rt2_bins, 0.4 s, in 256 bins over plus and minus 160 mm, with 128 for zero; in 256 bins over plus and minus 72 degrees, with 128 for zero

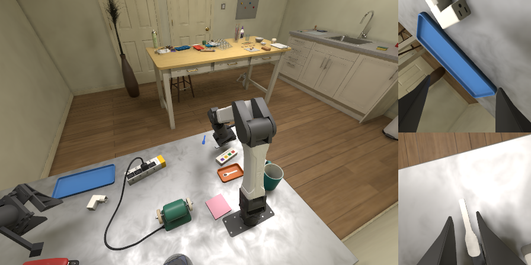R 433 -459 40, 15 -46 -87, -99 -2 -16, 27. L 306 334 105, 65 -30 -69, -19 82 -54, 75. Camera -83 -33 652, 68 -29 -67, -39 -92 0

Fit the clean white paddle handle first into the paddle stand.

0 129 129 126 127 130 133 164 128 128 128 128 128 128 0
